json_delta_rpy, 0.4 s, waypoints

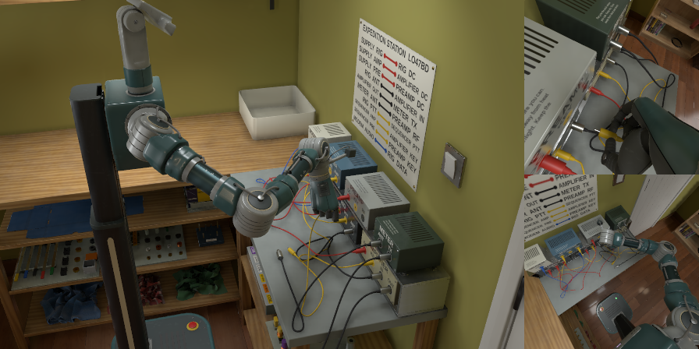R 567 -194 124, 24 36 -90, -7 -92 -39, 1, tips 18 35 105, 20 57 107, 7 45 62, -11 44 55, -22 42 50. Base. Camera 72 -1411 1031, 19 84 -51, 97 -23 -1

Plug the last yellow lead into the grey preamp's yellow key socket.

{"arm": {"position": {"x": 9.8, "y": 0.2, "z": 1.7}, "rotation": {"roll": -0.1, "pitch": 3.9, "yaw": -1.7}, "grip": 0.00, "thumb": {"thumb_x": 1.4, "thumb_y": 8.7, "thumb_z": -4.9}, "index": {"index_x": 0.8, "index_y": -9.0, "index_z": -5.1}, "middle": {"middle_x": 0.0, "middle_y": 0.0, "middle_z": 0.1}, "ring": {"ring_x": 0.7, "ring_y": 0.1, "ring_z": 0.0}, "little": {"little_x": 0.4, "little_y": 0.0, "little_z": -0.1}}, "base": {"forward": 0.2, "left": 0.0, "turn_left": 0.0}}
